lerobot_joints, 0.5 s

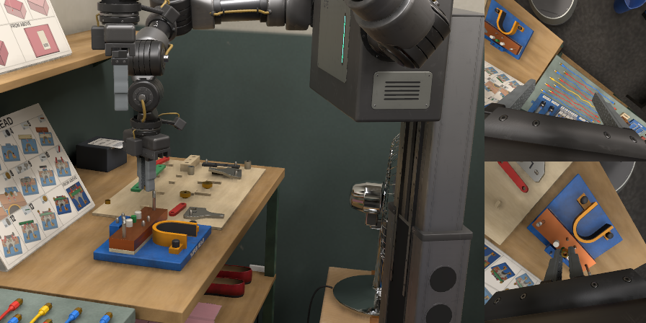R joints 88 13 -110 91 -69 -2 130, 515 -113 141, 0 0 -100, -61 79 0, 13. L joints 128 25 -128 88 -72 35 147, 572 272 422, 0 0 -100, 0 100 0, 110. Torso joints 865. Base. Camera 580 1498 665, -17 -95 -28, -99 16 3
{"right_j1.pos": 88.5, "right_j2.pos": 13.4, "right_j3.pos": -110.5, "right_j4.pos": 91.3, "right_j5.pos": -69.3, "right_j6.pos": -1.9, "right_j7.pos": 130.2, "right_grip.pos": 12, "left_j1.pos": 128.3, "left_j2.pos": 25.0, "left_j3.pos": -127.6, "left_j4.pos": 88.1, "left_j5.pos": -72.1, "left_j6.pos": 34.8, "left_j7.pos": 147.1, "left_grip.pos": 100, "t1.pos": 865.4, "forward.pos": 0.0, "left.pos": 0.0, "turn_left.pos": 0.0}

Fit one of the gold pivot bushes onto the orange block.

{"right_j1.pos": 82.7, "right_j2.pos": 6.6, "right_j3.pos": -112.2, "right_j4.pos": 79.6, "right_j5.pos": -66.2, "right_j6.pos": -3.1, "right_j7.pos": 127.4, "right_grip.pos": 0, "left_j1.pos": 128.3, "left_j2.pos": 25.1, "left_j3.pos": -127.6, "left_j4.pos": 88.3, "left_j5.pos": -72.0, "left_j6.pos": 34.7, "left_j7.pos": 147.2, "left_grip.pos": 100, "t1.pos": 865.8, "forward.pos": 0.0, "left.pos": 0.0, "turn_left.pos": 0.0}
